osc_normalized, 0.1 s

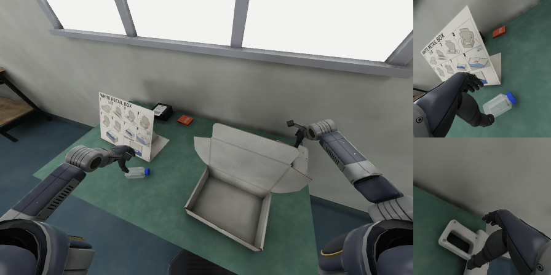R 592 -485 882, 4 -2 -100, 85 -52 5, 96, tips 15 -11 123, 21 105 124, 4 105 126, -13 106 121, -28 104 102. L 460 366 885, 0 0 -100, -100 -7 0, 72, tips 15 -3 124, 21 -90 125, 4 -90 125, -12 -91 122, -27 -93 108. Base. Head 0 48. Camera 112 0 1451, 67 0 -75, 0 -100 0

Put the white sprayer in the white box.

[0.000, -0.004, -0.027, 0.000, 0.000, 0.000, -1.00, 0.000, 0.000, 0.000, 0.000, 0.000, 0.000, 0.000, 0.000, 0.000, 0.000, 0.000, 0.000, 0.000, 0.000, 0.000, -0.002, -0.003, -0.030, 0.000, 0.000, 0.000, -0.49, 0.000, 0.000, 0.000, 0.000, 0.000, 0.000, 0.000, 0.000, 0.000, 0.000, 0.000, 0.000, 0.000, 0.000, 0.000, 0.000, 0.000, 0.000, 0.000, 0.000]
